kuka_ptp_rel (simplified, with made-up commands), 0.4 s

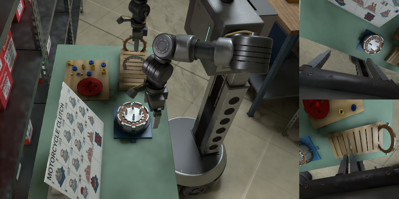R joints 124 12 -121 130 -50 10 34, 391 -100 184, 1 5 -100, -19 -98 -5, 6. L joints -30 137 33 116 -64 31 149, 447 390 293, 0 0 -100, 0 -100 0, 110. Torso joints 777. Camera 695 1061 1151, -22 -63 -74, -97 23 9

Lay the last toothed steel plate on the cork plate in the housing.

R: PTP_REL {A1 -1.80, A2 -1.21, A3 -0.62, A4 0.00, A5 -0.44, A6 -2.22, A7 0.59}
R: GRIP(8.1)
L: PTP_REL {A1 0.25, A2 -0.28, A3 -0.10, A4 0.25, A5 -0.08, A6 -0.09, A7 -0.05}
